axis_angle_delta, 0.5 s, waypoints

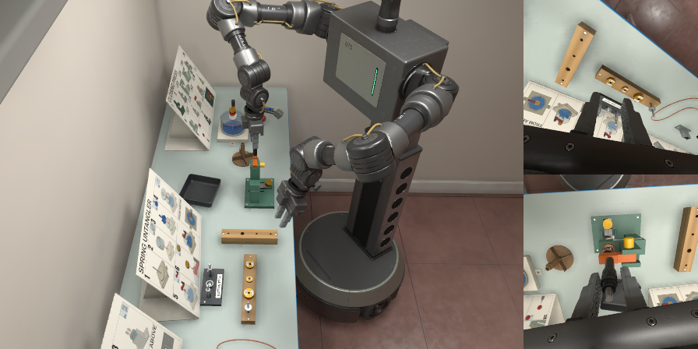R 432 -156 254, 0 0 -100, 37 93 0, 28. L 527 168 213, 34 -7 -94, 20 98 0, 30. Base. Camera 1102 979 1404, -37 -60 -71, -85 52 1

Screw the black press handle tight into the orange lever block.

right position: 0.0 0.0 -0.1; rotation: 0.00 0.00 -1.00 41.2; gripper: 1.5
left position: 0.0 0.0 0.0
